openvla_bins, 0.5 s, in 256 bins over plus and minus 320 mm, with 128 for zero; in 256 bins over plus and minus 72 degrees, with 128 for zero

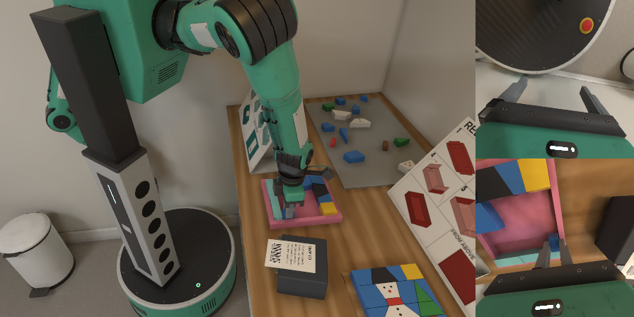R 142 146 891, 4 78 63, 9 62 -78, 18. L -465 174 1597, 5 78 63, -99 11 -6, 110. Base. Camera 1593, -5 -77 -63

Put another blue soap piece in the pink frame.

128 131 129 128 128 128 29 128 128 128 128 128 128 255 128 128 128
